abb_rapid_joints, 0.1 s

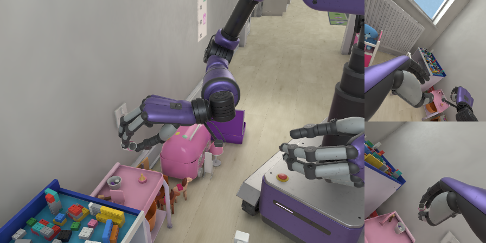R joints 12 31 -38 111 123 84 -101, 710 -483 495, 46 -53 -71, 63 -36 68, 26, tips 26 55 217, 42 107 219, 11 107 219, -17 75 98, -39 74 89. L joints -10 18 -26 134 16 -36 75, 529 3 630, 20 -93 -30, -96 -24 13, 53, tips 26 -42 218, 42 -121 220, 11 -122 219, -17 -71 116, -37 -69 104. Torso joints 244. Camera 1165 252 1078, -59 -62 -51, -71 70 -4
T_ROB_R: MoveAbsJ [11.9,31.2,-38.5,111.0,123.2,83.8,-101.5], vmax, fine, tool0;
T_ROB_R: g_MoveTo 25.5;
T_ROB_R: Set_thumb [26.4,55.3,217.5];
T_ROB_R: Set_index [41.8,106.7,219.3];
T_ROB_R: Set_middle [11.0,107.4,218.9];
T_ROB_R: Set_ring [-17.5,75.2,97.9];
T_ROB_R: Set_little [-38.7,73.7,89.1];
T_ROB_L: MoveAbsJ [-9.7,18.0,-26.5,133.9,15.7,-35.9,75.0], vmax, fine, tool0;
T_ROB_L: g_MoveTo 53.2;
T_ROB_L: Set_thumb [26.0,-42.4,217.6];
T_ROB_L: Set_index [41.6,-121.4,219.6];
T_ROB_L: Set_middle [11.5,-122.2,218.9];
T_ROB_L: Set_ring [-17.0,-70.6,115.8];
T_ROB_L: Set_little [-37.5,-68.7,104.0];
Set_torso [244.0];

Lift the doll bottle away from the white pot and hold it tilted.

T_ROB_R: MoveAbsJ [9.0,33.0,-38.2,113.6,120.5,81.1,-92.5], vmax, fine, tool0;
T_ROB_R: g_MoveTo 10.9;
T_ROB_R: Set_thumb [27.4,71.6,213.1];
T_ROB_R: Set_index [39.7,98.6,217.4];
T_ROB_R: Set_middle [10.6,100.4,216.7];
T_ROB_R: Set_ring [-17.7,75.7,97.4];
T_ROB_R: Set_little [-37.7,72.8,89.2];
T_ROB_L: MoveAbsJ [-9.7,17.9,-26.4,134.1,15.5,-36.1,75.0], vmax, fine, tool0;
T_ROB_L: g_MoveTo 53.7;
T_ROB_L: Set_thumb [26.1,-42.0,217.6];
T_ROB_L: Set_index [41.7,-121.6,219.7];
T_ROB_L: Set_middle [11.5,-122.5,219.0];
T_ROB_L: Set_ring [-17.1,-70.6,116.1];
T_ROB_L: Set_little [-37.1,-68.7,104.0];
